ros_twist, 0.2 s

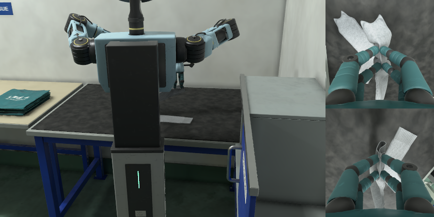R 441 -171 979, 0 0 -100, -99 -15 0, 0, tips 19 -7 132, 19 9 132, -19 7 132, -19 -8 132. L 405 64 979, 0 0 -100, 99 15 0, 0, tips 19 7 132, 19 -9 132, -19 -3 131, -19 12 130. Base. Camera -1339 -157 1562, 93 4 -38, 3 -100 -2

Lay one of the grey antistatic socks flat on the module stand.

right_twist: {linear: {x: 0.000, y: 0.000, z: 0.000}, angular: {x: 0.00, y: 0.00, z: 0.00}}
right_gripper: {position: 0.000}
right_thumb: {thumb_x: 0.000, thumb_y: 0.000, thumb_z: 0.000}
right_index: {index_x: 0.000, index_y: 0.000, index_z: 0.000}
right_middle: {middle_x: 0.000, middle_y: 0.000, middle_z: 0.000}
right_ring: {ring_x: 0.000, ring_y: 0.000, ring_z: 0.000}
left_twist: {linear: {x: 0.000, y: 0.000, z: 0.000}, angular: {x: 0.00, y: 0.00, z: 0.00}}
left_gripper: {position: 0.000}
left_thumb: {thumb_x: 0.000, thumb_y: 0.000, thumb_z: 0.000}
left_index: {index_x: 0.000, index_y: 0.000, index_z: 0.000}
left_middle: {middle_x: 0.000, middle_y: 0.000, middle_z: 0.000}
left_ring: {ring_x: 0.000, ring_y: 0.000, ring_z: 0.000}
cmd_vel: {linear: {x: 0.000, y: 0.000}, angular: {z: 0.00}}
